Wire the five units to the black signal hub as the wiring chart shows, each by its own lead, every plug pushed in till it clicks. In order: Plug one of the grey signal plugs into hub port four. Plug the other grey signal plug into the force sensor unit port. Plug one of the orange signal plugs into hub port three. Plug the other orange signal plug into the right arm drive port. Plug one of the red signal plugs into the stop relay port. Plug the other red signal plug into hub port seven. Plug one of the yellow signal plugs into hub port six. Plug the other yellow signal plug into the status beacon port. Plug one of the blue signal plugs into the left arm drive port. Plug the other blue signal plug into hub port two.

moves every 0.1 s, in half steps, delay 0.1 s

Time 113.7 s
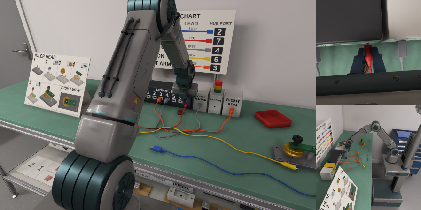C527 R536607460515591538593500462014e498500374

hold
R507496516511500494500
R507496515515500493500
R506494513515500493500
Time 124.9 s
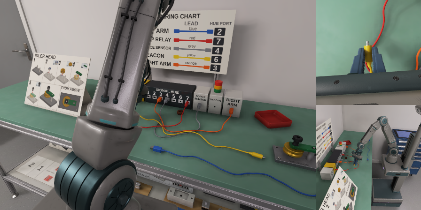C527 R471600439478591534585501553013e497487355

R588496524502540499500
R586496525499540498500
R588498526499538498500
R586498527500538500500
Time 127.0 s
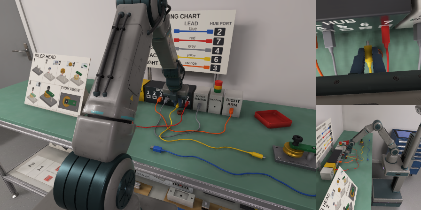C527 R525607457516591537592500461014e492496371

R502502508
R504502511
R504500511502500499500
R503500510
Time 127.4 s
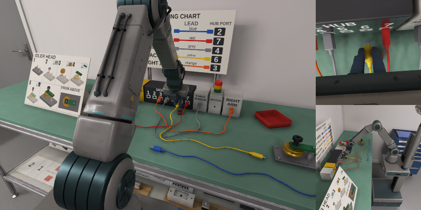C527 R525607458516591537592500462014e492497372

R503502510
R503502510
R504502511
R506500511
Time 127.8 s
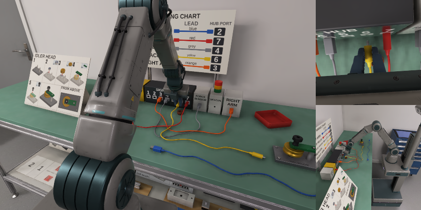C527 R526607460516591538592500461013e493498374

R506500511
R505498509
R503500510
R503500510502500499500
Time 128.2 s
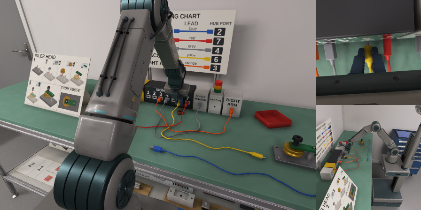C527 R527607462516591538592500461013e493500375

R504500513
R505500515
R506500517504500499500
R506500519
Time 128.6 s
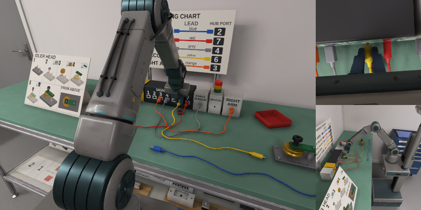C527 R528607464516591538592500461013e494501376

R509500520506498498500
R508500518
hold
hold
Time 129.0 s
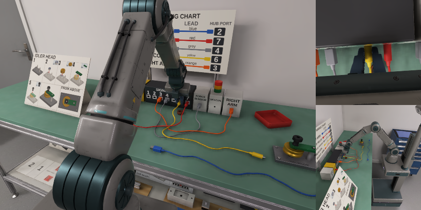C527 R528607465516591539592500462013e494501376

R502500508
R501500504
R498500501
R497500497
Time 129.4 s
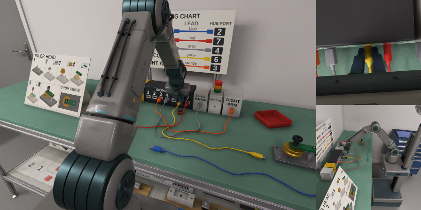C527 R528607465516590540592500462013e494501376

hold
R499500496500500500500
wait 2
R499500496500500500515
hold
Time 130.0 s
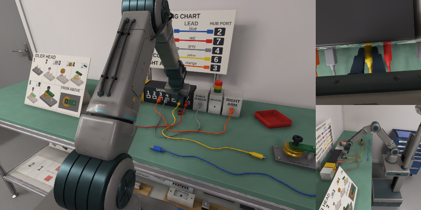C527 R528608465517590540592500462013e494500376

hold
hold
R499496498
R496490495
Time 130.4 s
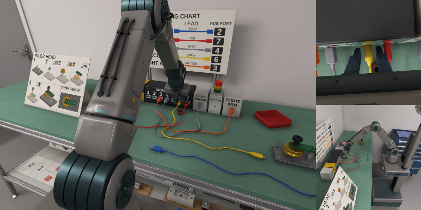C527 R528608464517590540592500462028e494500375

R498480488498502501500
R501472479498506501500
R510470465500514500500
R518474452501522502500
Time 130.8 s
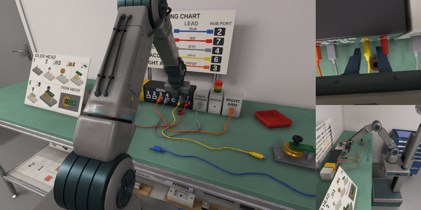C527 R528603461518590539591500459028e492498373

R528480445501530502500
R537486438498534501500
R541492432498538501500
R544494427498540501500
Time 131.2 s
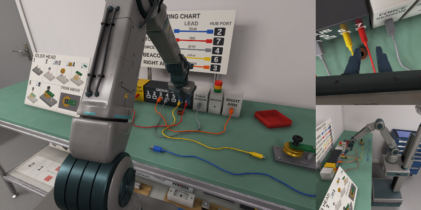C527 R534599449525590534580500441028e488492368

R550496421500540500500
R554498413500540500500
R558500406498540501500
R559502403498538501500
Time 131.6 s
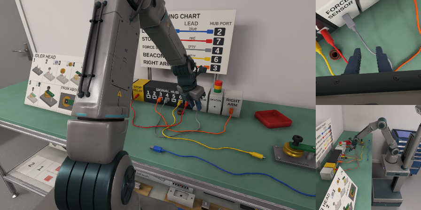C527 R544599432534591526560501420028e484489364

R559502403500538500500
R557504404500540500500
R556504406500540500500
R553504411498540501500
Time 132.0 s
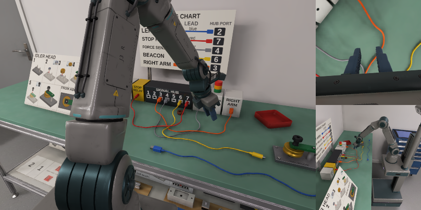C527 R556599412539591515535501406028e484487360

R551502416498540501500
R546504422498540501500
R542504428500540500500
R538502435500538500500
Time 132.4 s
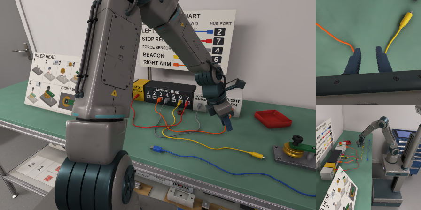C527 R566600395541591503508500400028e485487360

R533502441498536501500
R531502446498534501500
R526502456500530500500
R519500467500520500500
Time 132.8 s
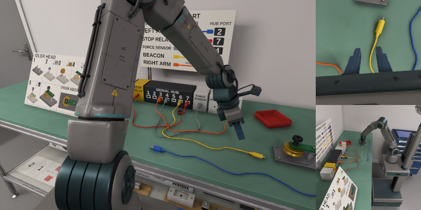C527 R573601383540591492482500402028e487489363

R511500482500510500500
R504500492
R499500498500502500500
hold
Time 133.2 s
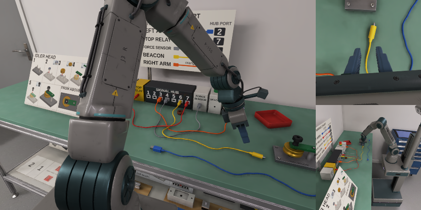C527 R575601380540591490475500403028e488489364

hold
R506500498500504500500
R511500494500510500500
R518502492500520500500
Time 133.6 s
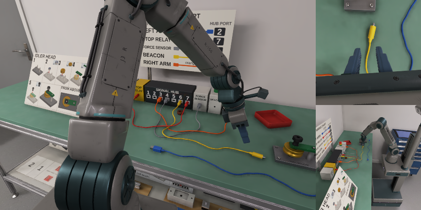C527 R575601379539591489473500404028e488490364

R523502488499526498500
R527502487499530498500
R527502485500530500500
R522502489500524500500
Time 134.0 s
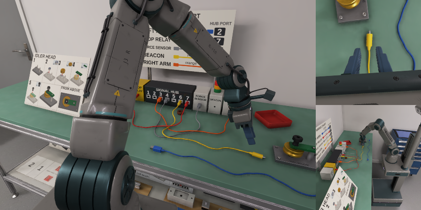C527 R580601377537591481455500411028e489494369

R516500491500514500500
R507500496500506500500
hold
hold
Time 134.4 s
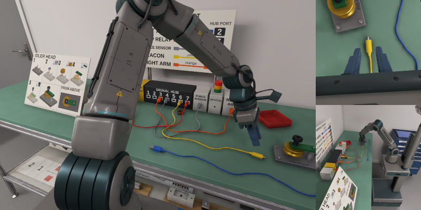C527 R583601375535591478447500415028e492496372

hold
R502508499
R505522496500502500500
R510540492
R512550492
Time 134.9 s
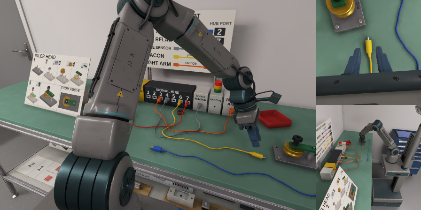C527 R583603375535591478447500415028e493497373

R509550495
R505542496
R502528499
R501518497
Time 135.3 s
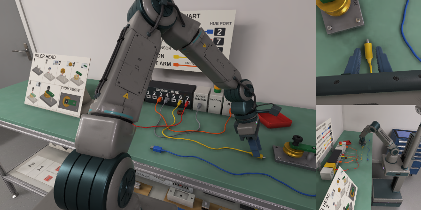C527 R585613374535591477446500416028e498502376

R500508500
hold
hold
hold
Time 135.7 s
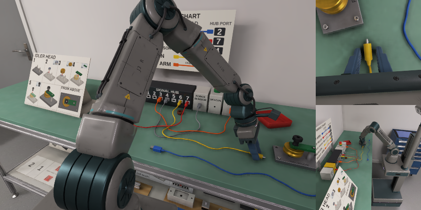C527 R585616374535591478446500416028e499504377

R500500500500500500471
hold
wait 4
R500498500
R500490500
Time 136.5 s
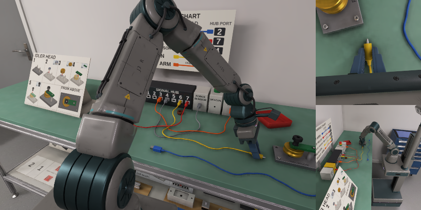C527 R585616374535591477446500416013e499504377

R500478500
R499460503500498500500
R497450505500494500500
R497452511500484500500
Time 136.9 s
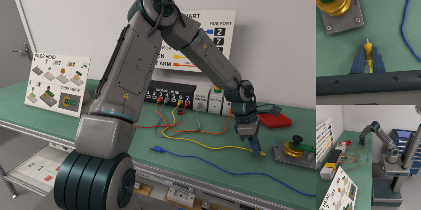C527 R585611374535591478447500415013e497501375

R494464521500476500500
R488478535500468500500
R483488550500462500500
R477494564500460500500
